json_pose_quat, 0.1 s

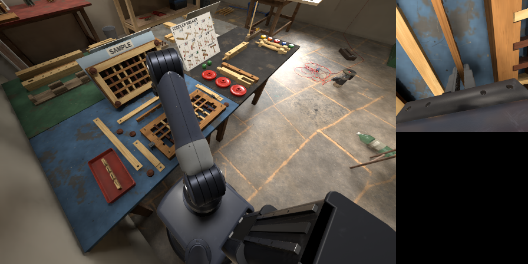R 602 -231 32, 0 0 -100, -100 -2 0, 11. Base. Head -46 56. Camera -9 101 664, 39 -41 -83, -72 -69 0
{"arm": {"position": [0.602, -0.231, 0.032], "rotation": [0.003, -0.715, 0.699, 0.001], "gripper": 0.011}, "base": [0.000, 0.000, 0.000], "head": [-0.809, 0.971]}

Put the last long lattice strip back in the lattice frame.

{"arm": {"position": [0.591, -0.231, 0.062], "gripper": 0.000}}
